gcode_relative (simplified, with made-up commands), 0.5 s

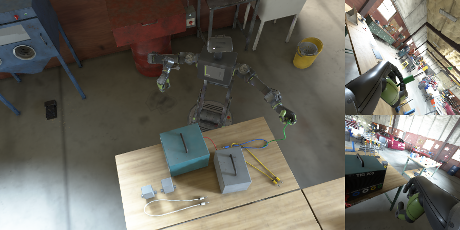R 403 -300 338, 34 24 -91, 91 -34 25, 16, tips 17 25 106, 17 68 107, 6 44 74, -10 40 66, -22 39 59. L 553 574 555, 99 16 -3, 16 -99 -1, 0, tips 18 -36 106, 19 -53 108, 7 -45 63, -10 -43 56, -21 -41 51. Base. Camera 1492 265 2040, -46 -22 -86, -35 94 -6

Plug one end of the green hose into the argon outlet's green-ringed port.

T1 G91 G1 X0.0 Y0.0 Z0.0 A0.0 B0.0 C0.0 S15.8
